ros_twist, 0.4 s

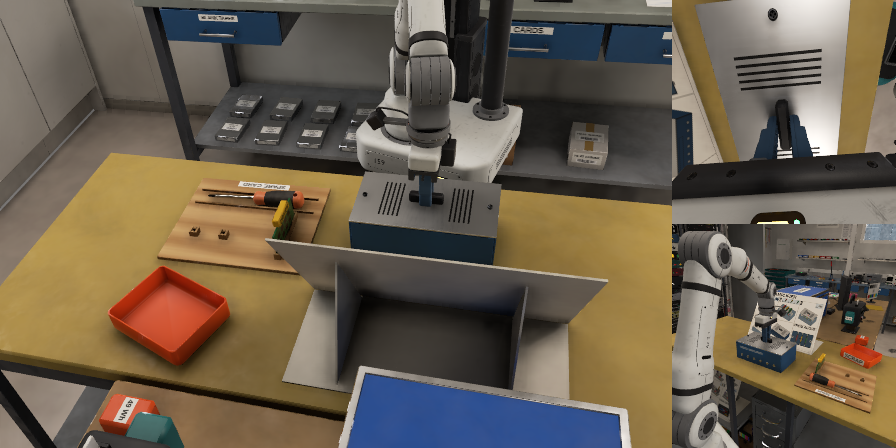R 492 215 988, 0 0 -100, -97 -26 -1, 14. Camera 1295 542 1712, -62 -40 -67, -49 87 -7

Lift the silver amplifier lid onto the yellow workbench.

twist: {linear: {x: 0.001, y: 0.000, z: 0.014}, angular: {x: 0.00, y: 0.00, z: 0.00}}
gripper: {position: 0.000}
